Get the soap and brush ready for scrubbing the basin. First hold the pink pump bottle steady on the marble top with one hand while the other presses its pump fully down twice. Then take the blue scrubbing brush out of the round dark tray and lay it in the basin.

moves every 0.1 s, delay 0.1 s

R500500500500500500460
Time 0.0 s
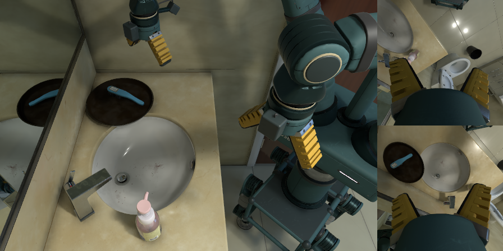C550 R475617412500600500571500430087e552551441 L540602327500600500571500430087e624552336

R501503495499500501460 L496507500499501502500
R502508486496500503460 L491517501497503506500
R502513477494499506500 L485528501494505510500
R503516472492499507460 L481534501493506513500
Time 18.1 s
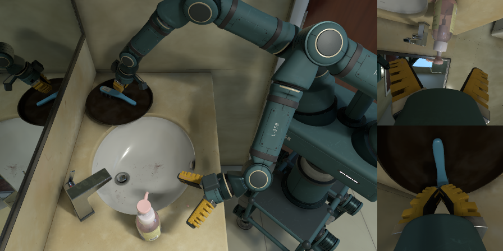C550 R435693464462591519455500411000e511590434 L498672332408534481520500402087e576597393

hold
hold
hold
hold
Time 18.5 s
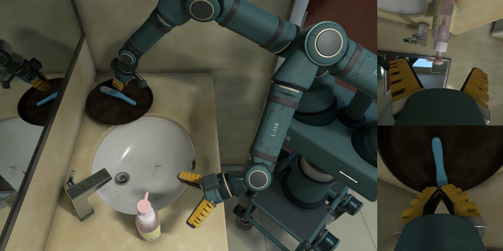C550 R435691463462591519455500411000e512589433 L498672332408534481520500402087e576597393

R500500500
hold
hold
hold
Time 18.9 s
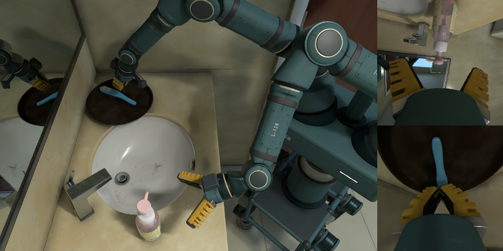C550 R435691463462591519455500411000e512589433 L498672332408534481520500402087e576597393

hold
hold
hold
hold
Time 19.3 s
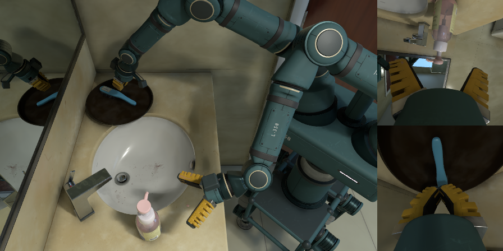C550 R435691463462591519455500411000e512589433 L498672332408534481520500402087e576597393

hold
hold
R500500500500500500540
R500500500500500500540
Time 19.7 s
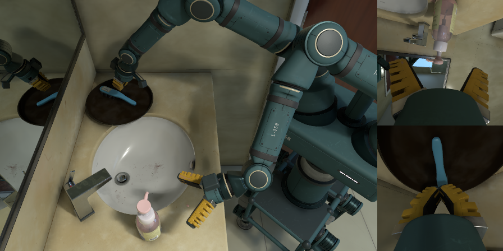C550 R435691463462591519455500411000e512589433 L498672332408534481520500402087e576597393

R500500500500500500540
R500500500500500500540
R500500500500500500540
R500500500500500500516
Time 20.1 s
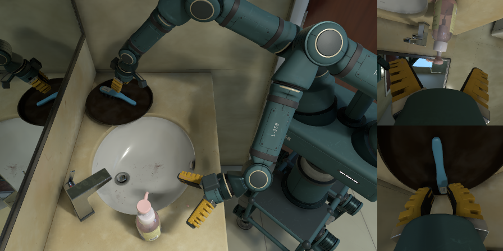C550 R435691463462591519455500411040e512589433 L498672332408534481520500402087e576597393

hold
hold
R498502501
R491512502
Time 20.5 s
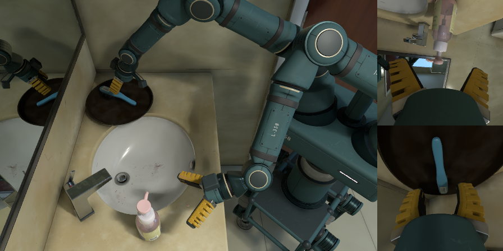C550 R435691463462591519455500411058e512589433 L498672332408534481520500402087e576597393

R484522504
R482527505
R485527505
R491521504
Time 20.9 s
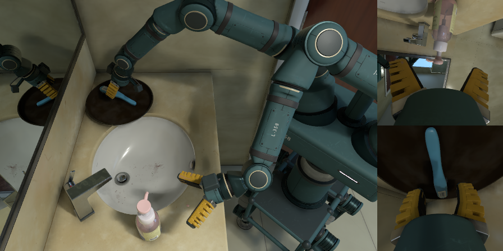C550 R429699465463591519455500411058e507599434 L498672332408534481520500402087e576597393

R495515502
R497508501
hold
hold
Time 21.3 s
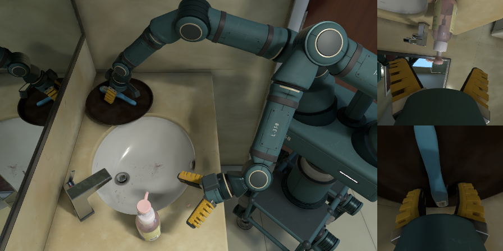C550 R426706466463591519455500411058e505606436 L498672332408534481520500402087e576597393

R500499500500500500460
R500500500500500500460
R500500500500500500460
hold
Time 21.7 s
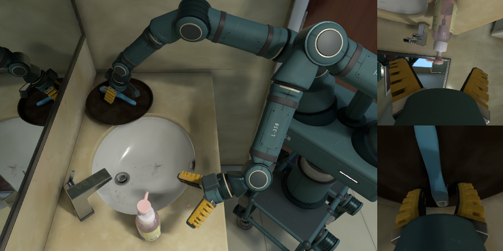C550 R426706466462591519455500411058e505606436 L498672332408534481520500402087e576597393

hold
R500500500500500500460
R500501500500500500475
hold
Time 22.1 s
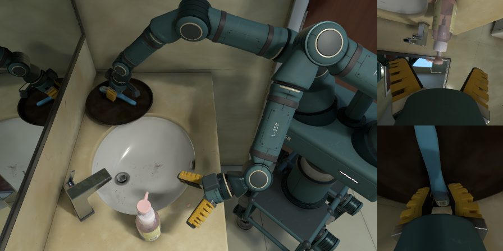C550 R426706466462591519455500411025e505606436 L498672332408534481520500402087e576597393

R500500499
R501492498
R501482496
R502474495
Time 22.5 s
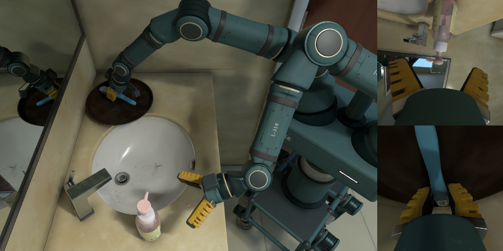C550 R426704466462591519455500411025e505605435 L498672332408534481520500402087e576598393

R503472494
R502473495
R502478495
R501488497
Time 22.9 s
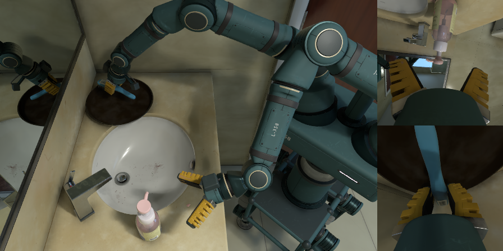C550 R427693463462591519455500411025e508596433 L498672332408534481520500402087e576597393

hold
hold
hold
hold
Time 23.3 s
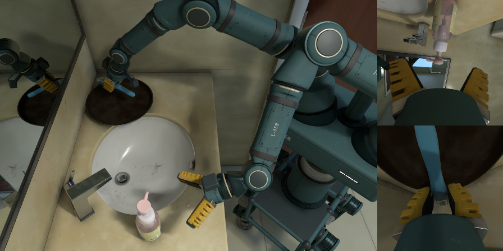C550 R428690463463591519455500411025e509594432 L498672332408534481520500402087e576597393

hold
hold
hold
hold
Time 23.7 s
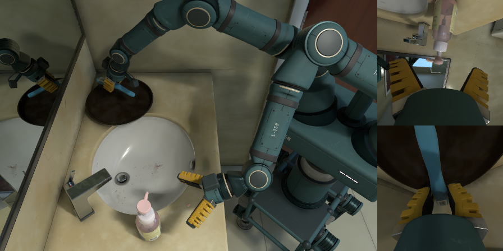C550 R428690463462591519455500411025e509594432 L498672332408534481520500402087e576597393

hold
hold
hold
Re502498508
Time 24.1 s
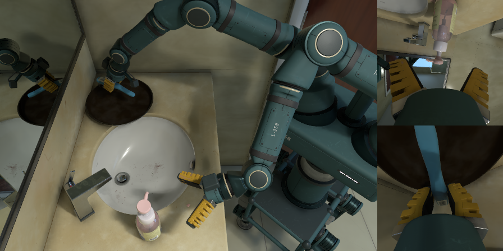C550 R428690463462591519455500411025e509594432 L498672332408534481520500402087e576597393

Re503497514
Re503497515
Re503498514
Re503499514
